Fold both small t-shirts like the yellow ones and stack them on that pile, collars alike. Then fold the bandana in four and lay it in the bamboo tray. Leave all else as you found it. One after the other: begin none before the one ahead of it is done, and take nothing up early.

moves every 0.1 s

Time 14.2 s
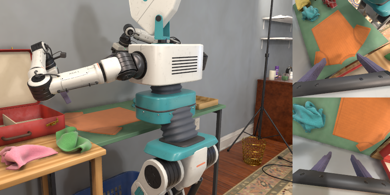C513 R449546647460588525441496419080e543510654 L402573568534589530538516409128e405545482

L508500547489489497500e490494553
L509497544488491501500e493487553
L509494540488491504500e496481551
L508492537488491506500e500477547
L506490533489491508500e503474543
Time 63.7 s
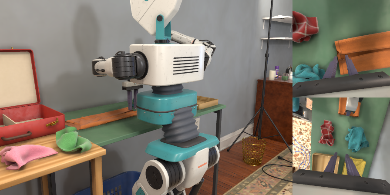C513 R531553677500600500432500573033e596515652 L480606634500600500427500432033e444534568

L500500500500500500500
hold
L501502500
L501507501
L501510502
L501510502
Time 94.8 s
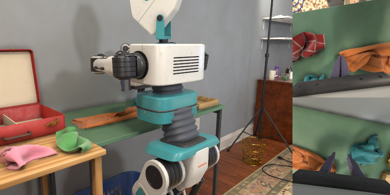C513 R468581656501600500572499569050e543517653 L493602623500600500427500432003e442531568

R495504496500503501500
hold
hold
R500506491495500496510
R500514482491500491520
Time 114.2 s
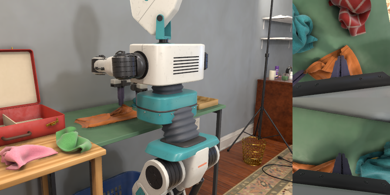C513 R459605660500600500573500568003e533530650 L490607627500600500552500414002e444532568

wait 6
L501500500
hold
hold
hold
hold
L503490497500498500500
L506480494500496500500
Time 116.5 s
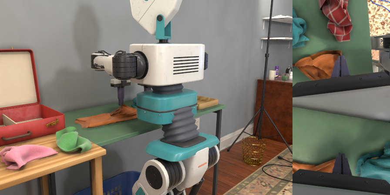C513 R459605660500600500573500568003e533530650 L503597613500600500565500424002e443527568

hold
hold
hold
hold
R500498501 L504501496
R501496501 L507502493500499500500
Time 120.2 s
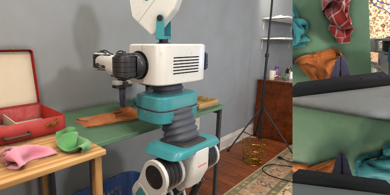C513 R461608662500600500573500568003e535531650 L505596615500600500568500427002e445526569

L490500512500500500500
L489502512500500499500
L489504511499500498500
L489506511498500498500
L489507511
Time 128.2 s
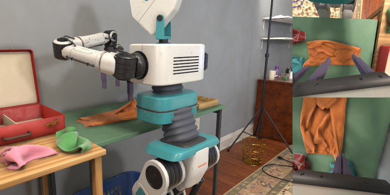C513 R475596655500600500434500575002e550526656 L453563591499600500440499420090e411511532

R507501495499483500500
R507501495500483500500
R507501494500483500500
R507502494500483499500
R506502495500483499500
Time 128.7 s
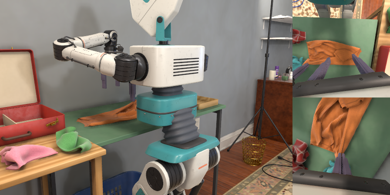C513 R479597652500600500413500550002e554525657 L453563591499600500440499420090e411512532

R506503495500483500500
R507503495500483500500
R507503495500483500500
R506503495500483500500
R505503495499483500500
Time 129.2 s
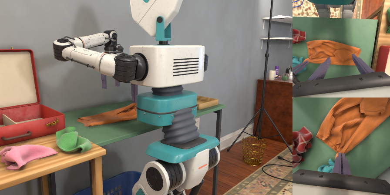C513 R482598649500600500402500519002e557526657 L453563591499600500440499420090e411512532

R505503495499483500500
R505504496500484500500
R505504496500484500500
R505505496500484499500
R504505497500484499500
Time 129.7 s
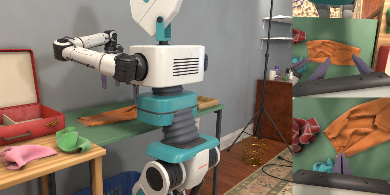C513 R485600647500600500401500488002e559527658 L453563591499600500440499420090e411512532

R504505497500484500500e503500501
R504506496500484500500e504498501
R504506496500484500500
R504507497500484500500
R504507497500484500500
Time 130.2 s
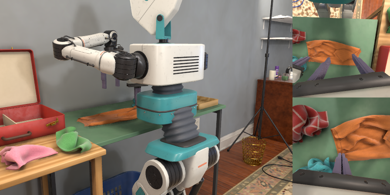C513 R487603645500600500409500458002e561528658 L453564591499600499440499420090e411511532

R503507497500486500500
R501504498500491500500
hold
R500500500
hold
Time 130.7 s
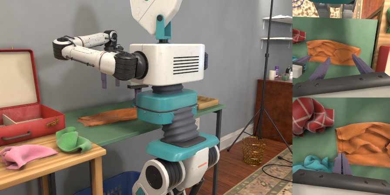C513 R488605644500600500416500446002e561529658 L453563591499600500440499420090e411511532

R499500501
R495501504
R492502506500500500514
R494502505500500500506
hold
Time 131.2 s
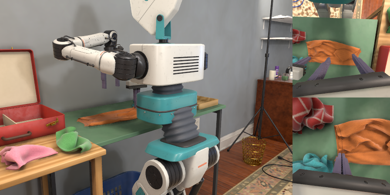C513 R485606646500600500416500446002e559529657 L453563591499600500440499420090e411511532

hold
hold
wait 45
R500500500500500500506
R501500501
R501499501500500500513
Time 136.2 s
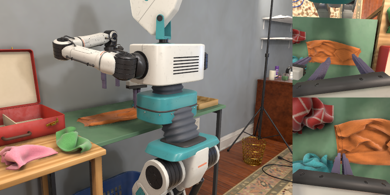C513 R486606646500600500416500446013e559529658 L453563591499600500440499420090e411511532

R501499501
R502497501500500500504
R504490500
R506484498500501500500
R505483495500507500500
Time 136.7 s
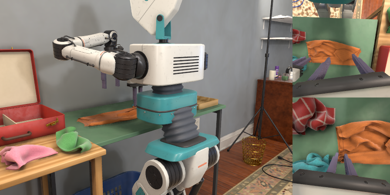C513 R487602646500600500415500447024e561527658 L453563591499600500440499420090e411511532

R504484492500513500504
R501485488500515500500
R500486486500516500500
R498488484500516500500
R497489483500516500504
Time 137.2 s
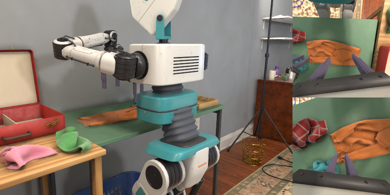C513 R488594639499600500404500472028e561524658 L453563591499600499440499420090e411511532

R497490482500516500500
R497491482499516500500
R497494482499516500500
R498497483500516500500e491494498
R499499483500516500500
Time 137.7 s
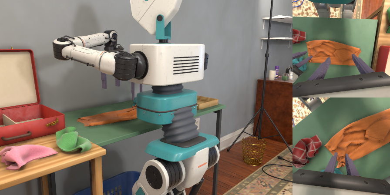C513 R486590630500600500400500502032e557521657 L453564591499600499440499420090e411511532

R500500484500516500503
R500500485500517500500 L500500500
R500500484499517500500
R500501484499517500500
R500502484500517500503
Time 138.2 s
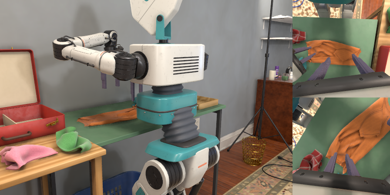C513 R486590621500600500406500534035e553521656 L453563591499600500440499420090e411512532

R500502484500517500500
R501503484500517500500
R501504484500517500500
R501505484500517500500
R502506484500517500500
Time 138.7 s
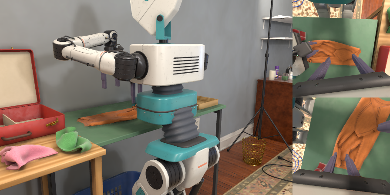C513 R487592613500600501420500560035e548521655 L453564591499600499440499420090e411512532

R502506485499516500500e492499497
R501504491499510500500
R500501497
hold
hold
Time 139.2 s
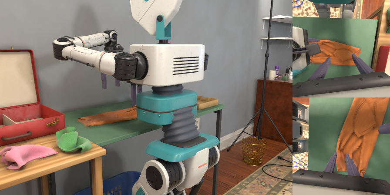C513 R487594608500600500432500574035e546521654 L453563591499600500440499420090e411512532

R498507499
R497514499500500500497
R496517499
R495516499500499501497
R496516499
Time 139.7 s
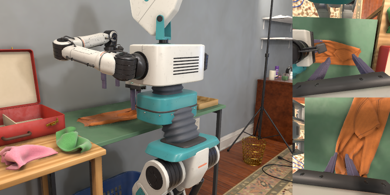C513 R485600607500600500432500573032e544524654 L453564591499600500440499420090e411512532

R496516499
R496516498
R497515498
R497509500
R499503500
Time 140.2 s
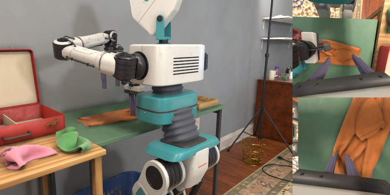C513 R484608607500600500432500573032e542529653 L453564591499600499440499420090e411512532

hold
hold
R501500500500500500494
R501500499500500500487
R501500498
R501500498500500500481
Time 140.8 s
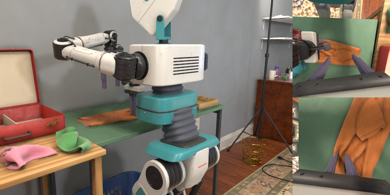C513 R484608606500600500432500573019e542529653 L453564591499600500440499420090e411512532

R501500499
R502501499500500500493
R502501499500500500493
R501500498500500500495
R501500498
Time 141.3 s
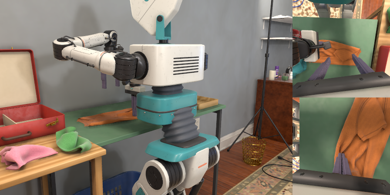C513 R485608605500600500432500573002e542529653 L453564591499600500440499420090e411512532

R501500499
hold
R501500500
hold
hold
R500501500
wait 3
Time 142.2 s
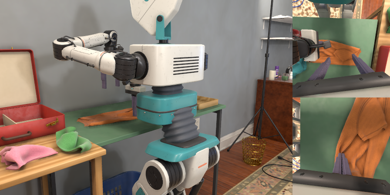C513 R485608605500600500432500573002e542529653 L453564591499600500440499420090e411512532

R498495502499500499500
R496489504499500498500
R495488506498500497500
R494490506498500498500
R493493506498500498500
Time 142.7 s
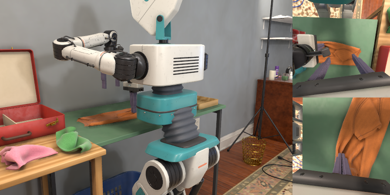C513 R483603608503600497432505573002e542527653 L453564591499600500440499420090e411512532

R494495506498500498500
R494498507498501498500
R494500507498501498500
R493501507497500497500
R493501508496501496500
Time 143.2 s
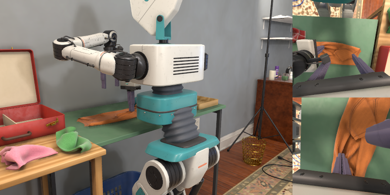C513 R479602611504600495430507571002e540527653 L452563592499600500441499419090e411512532

R493502509495503494500
R493504511494504493500
R493506512493505491500
R493507512491507489500
R497506510
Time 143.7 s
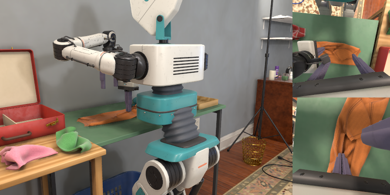C513 R473603615499600497426501568002e540527653 L450564593499600499445498416092e411512532

R501505508
hold
hold
R512506497487504482500
L512499490501511500507
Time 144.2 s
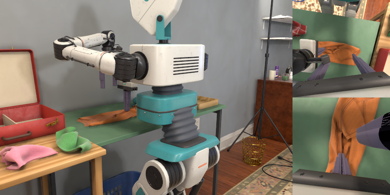C513 R472603617497600499430499571002e540526653 L450564594500600498449498414093e411512533

hold
hold
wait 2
L512499490
L505499497
L496499505502513501500
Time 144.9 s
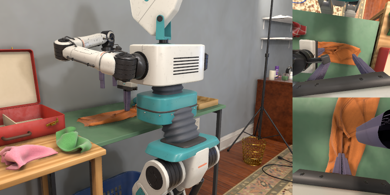C513 R473603617500600498428501569002e540526652 L449564594500600497445498417090e411512533

L486499510
L476498512502505500490
L467498506
L459499500502502500480
L457500496
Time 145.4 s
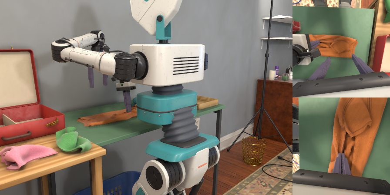C513 R475605616512598487433518572002e536530651 L432564598500600499440500420078e409514530

L458500493500500501471
L462500490500500501500
L468500488
L481500491
L494500497
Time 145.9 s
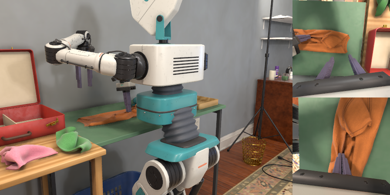C513 R475605616512598488433517572002e537530651 L417564593500600500440500420060e406515522

hold
hold
hold
R500502500
R500504501500500500515
R500504501500500500506
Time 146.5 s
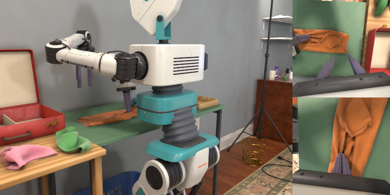C513 R475606616512598488433517572002e537530651 L417564593499600500440499420060e406515522

R499501501500500500511
hold
R498499501500500500516
R497498502
R497497503
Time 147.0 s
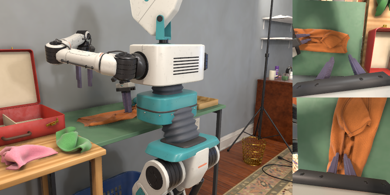C513 R474606617512598488433517572020e536530651 L417564593499600500440499420060e406515522

R495496506503500504500
R493494508506499507503
R497488506506494506500
R504481502504488504504
R509474500503485503500e511482504
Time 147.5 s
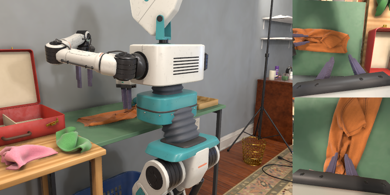C513 R473600619504600496426506566027e539526652 L417564593499600500440499420060e406515522

R512469499502485503503
R513470498502485503500
R513473497502484502500
R512478497501484501500
R510481497500484500503
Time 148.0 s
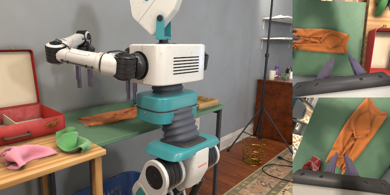C513 R480585618499600500409499542030e546518654 L417564593499600500440499420060e406515522

R509484497500484499500
R509484496500484499500
R510485496500484499500
R509485496500484500503
R509486496500484500500
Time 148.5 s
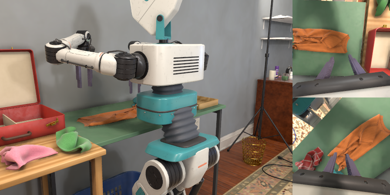C513 R484577616499600500401499515036e549514655 L417564593499600500440499420060e406515522

R509487495500484499500
R509489495500484499500
R509490495500484499503
R509492495500484500500
R509493494499484500500e505496500
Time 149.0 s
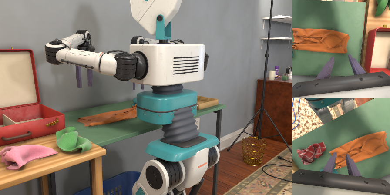C513 R490570613499600501402500481039e552513655 L417564593499600500440499420060e406515522

R508495493499484499500
R507497494500485499500
R505499496500491500500
R502500499500497500500
hold
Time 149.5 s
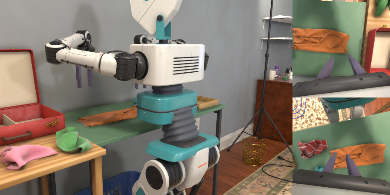C513 R493568611500600500408500461039e553512655 L417564593499600500440499420060e406515522

hold
R499503503500504500500 L499501499500492500500
R499505507500507500500 L499503499500484500500
R499505509500508500500 L499504499500481500500
R498505509500508500500 L499504499500481500497e500496497
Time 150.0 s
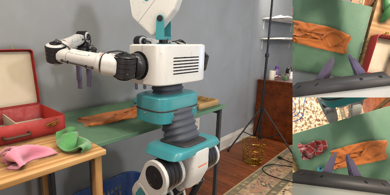C513 R492570614500600500405500469039e554513655 L417565593499600500456499410060e406515521

R498506509500508500500 L499503498500481500500e499498496
R499506509500508500500 L499503499500481500500
R499505509500508500500 L499504499500481500500
R498505509500508500500 L498504499500481500500
R498505509500508500500 L498503498500482500500
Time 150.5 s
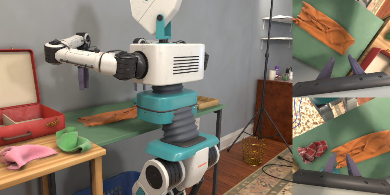C513 R491573618500600500401500484039e556514656 L416566592500600499491499400057e405515520

R498506509500508500503 L499503498500482500500
R498506509500508501500 L500503499500481500500
R499505509500508501500 L499504499500481500500
R499505509501508500500 L499504498500482500500
R498505509501508500500 L499503498501482500497
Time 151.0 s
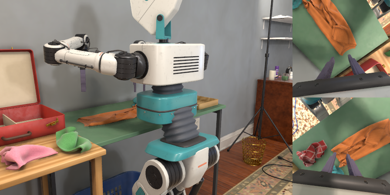C513 R491576623500600500400500499042e558516657 L415568591500600499526499404057e405516519

R498505508500508500500 L499503499501481500500
R499506509500508500500 L499504499500481500500
R499506509500508500500 L499504499500482500500
R498505509500508500500 L499503499500482500500e500497497
R498505509500508500500 L499503498500481500500
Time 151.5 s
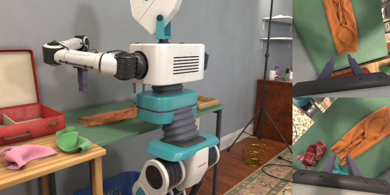C513 R490579628500600500401500514042e559518657 L415570591500600500558500419054e405516518

R499505509500507500500 L498503499500481500500
R499505509500508500500 L498503499500482500500
R498506509500508500500 L499503499500482500497
R498506509500508500500 L499503498500481500500
R498505508500508500500 L499504498500481500500
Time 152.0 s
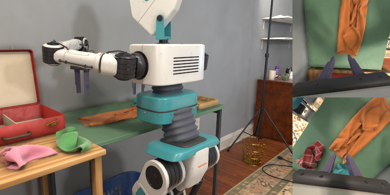C513 R489582633500600500404500529042e560519657 L414572590500600499583500445051e404516517

R499505508500508500500 L499504499500482500500
R499505509500507500500 L499503499500482500500
R498505509501508500500 L499503499500481500500
R498506509501508500500e501498500 L499504499500481500500
R498506509500508501500 L499504499500481500500
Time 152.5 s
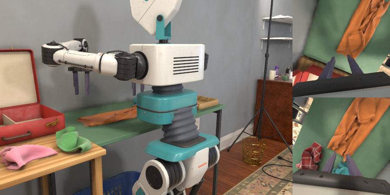C513 R488585638501600500410500543042e560520657 L413574589500600499598500478051e404517516

R498505509500508501500 L499503498500481500497
R499505509500508500500 L499503498500482500500
R499505509500508500500 L499504499500482500500
R499506509500508500500 L499504499500481500500
R498506509500508500500 L499503499500481500500
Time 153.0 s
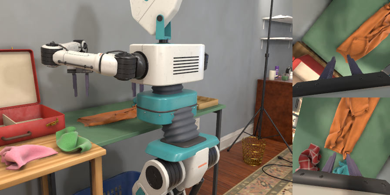C513 R487588643500600500418500557042e561521657 L413576589500600499599500514048e404517515

R498505508500508500500 L499503498500482500500
R498505508500508500500 L499503498500482500500
R499505509500507500500 L499503499501482500500e500496498
R499506509500507500503 L499503500501481500500
R498505509501508500500 L499503499500481500500
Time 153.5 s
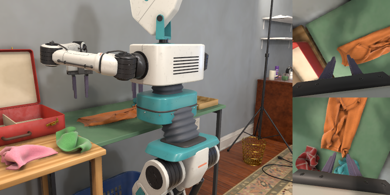C513 R486591648500600499427501568042e561523658 L412578588500600500588500548048e404517513

R498505508501508500500 L498504498500483500500
R499503505 L499502499500490500500
R500501502
L500500500
L500500500500500500500
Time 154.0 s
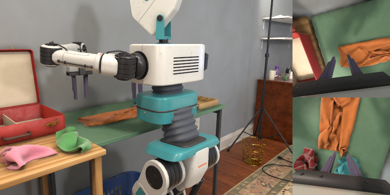C513 R486592650500600500432500573045e561523658 L412578587500600500579500561048e403517513

hold
L500500500
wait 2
R500508502500501500494
R501516504500501500490
R502520504
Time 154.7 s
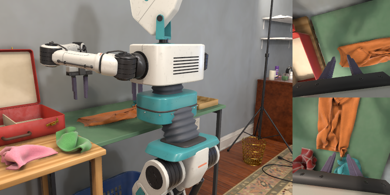C513 R486597651500600500432500574043e561525658 L412579587500600500579500561048e403517513

R502519504500500500485
R502519505
R501518505
R501511503
hold
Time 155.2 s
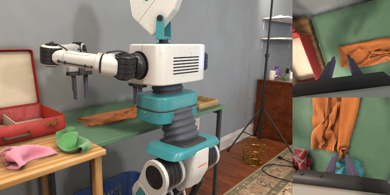C513 R487605653500600500432500574030e561529658 L412579588500600500579500561048e403517513

hold
hold
R500500500499500501493
hold
R500500499500500500500
